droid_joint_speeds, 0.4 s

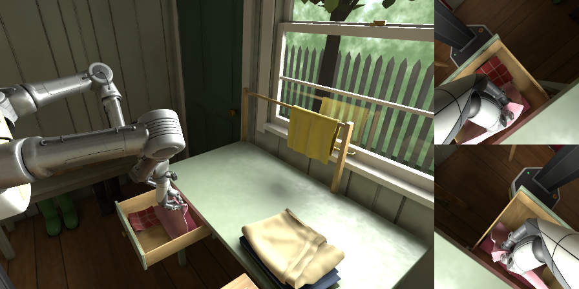R joints 91 36 -119 113 63 -48 -75, 601 -89 879, 72 3 -69, -69 -3 -72, 0, tips 19 53 131, 26 62 136, 5 61 135, -11 55 132. L joints 93 38 -125 114 61 -43 -75, 604 116 879, 73 -5 -69, 68 -5 73, 0, tips 18 -48 132, 27 -59 136, 7 -60 137, -11 -52 131. Torso joints 796. Base. Camera 263 -897 1598, 48 74 -46, 83 -56 -2

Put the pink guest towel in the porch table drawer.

[-0.06, -0.15, 0.00, -0.41, 0.46, 0.13, -0.48, 1.00, 0.000, 0.000, 0.000, 0.000, 0.000, 0.000, 0.000, 0.000, 0.000, 0.000, 0.000, 0.000, -0.02, -0.19, -0.04, -0.41, 0.56, 0.20, -0.50, 1.00, 0.000, 0.000, 0.000, 0.000, 0.000, 0.000, 0.000, 0.000, 0.000, 0.000, 0.000, 0.000, 0.016, 0.000, 0.000, 0.000]
